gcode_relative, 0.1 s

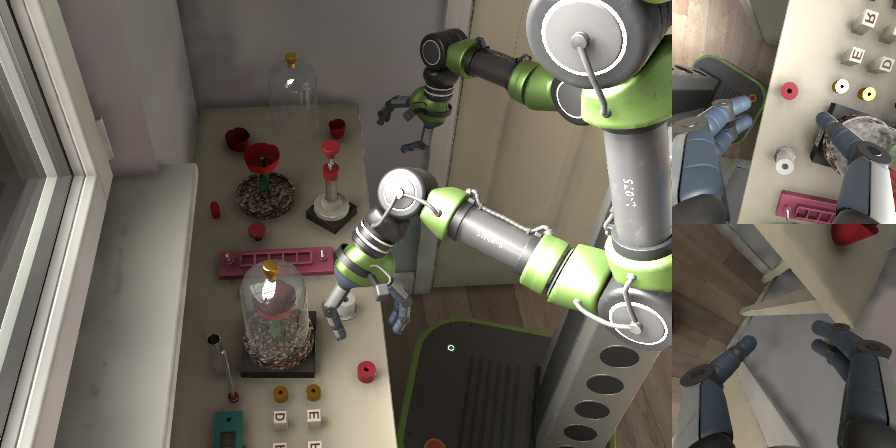R 354 -347 728, 59 -6 -80, 70 -45 55, 61, tips 0 -40 145, 12 38 147, -12 38 147. L 293 243 837, -13 26 -96, 90 44 0, 71, tips 0 45 145, 12 -44 147, -12 -44 147. Base. Camera 181 893 1795, 16 -65 -74, -97 -24 -1

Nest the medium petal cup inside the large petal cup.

T1 G91 G1 X4.7 Y4.5 Z5.7 A-1.3 B0.3 C3.8 S61.0
T2 G91 G1 X-0.3 Y1.5 Z-0.5 A0.0 B0.0 C0.0 S71.6
